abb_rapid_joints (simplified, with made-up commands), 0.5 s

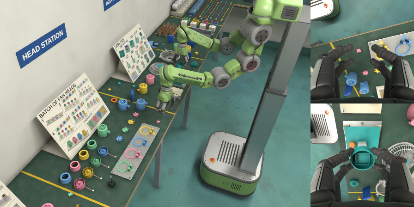R joints -17 22 5 86 121 147 136, 528 -59 134, 0 0 -100, 100 3 0, 34, tips 19 -24 146, 18 26 146, -18 26 146, -18 -25 146. L joints 35 2 42 66 125 141 -15, 449 455 144, 0 0 -100, 27 96 0, 38, tips 18 27 146, 18 -27 147, -18 -27 146, -18 27 146. Torso joints 787. Base. Camera 72 1605 1197, 27 -72 -64, -93 -38 3
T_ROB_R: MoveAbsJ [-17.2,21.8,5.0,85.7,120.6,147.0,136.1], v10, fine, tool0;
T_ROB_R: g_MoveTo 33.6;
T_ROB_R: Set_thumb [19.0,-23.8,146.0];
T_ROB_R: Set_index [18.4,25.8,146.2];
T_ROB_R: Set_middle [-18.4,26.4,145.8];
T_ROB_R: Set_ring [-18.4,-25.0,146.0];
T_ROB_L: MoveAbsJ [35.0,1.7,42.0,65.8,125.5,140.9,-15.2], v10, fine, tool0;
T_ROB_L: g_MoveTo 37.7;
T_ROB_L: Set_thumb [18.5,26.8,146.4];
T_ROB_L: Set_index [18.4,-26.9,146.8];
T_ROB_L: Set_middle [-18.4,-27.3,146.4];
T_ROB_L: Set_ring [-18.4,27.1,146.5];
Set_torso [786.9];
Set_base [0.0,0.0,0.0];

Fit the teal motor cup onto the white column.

T_ROB_R: MoveAbsJ [-17.7,22.4,2.7,85.0,125.0,141.5,140.9], v40, fine, tool0;
T_ROB_R: g_MoveTo 18.1;
T_ROB_R: Set_thumb [18.1,-4.0,138.9];
T_ROB_R: Set_index [19.4,-3.9,134.6];
T_ROB_R: Set_middle [-17.4,-2.4,135.1];
T_ROB_R: Set_ring [-17.4,2.7,135.0];
T_ROB_L: g_MoveTo 37.9;
T_ROB_L: Set_thumb [18.5,27.2,146.3];
T_ROB_L: Set_index [18.4,-27.1,146.0];
T_ROB_L: Set_middle [-18.4,-28.0,146.3];
T_ROB_L: Set_ring [-18.4,26.9,146.5];
Set_base [0.2,0.1,0.0];
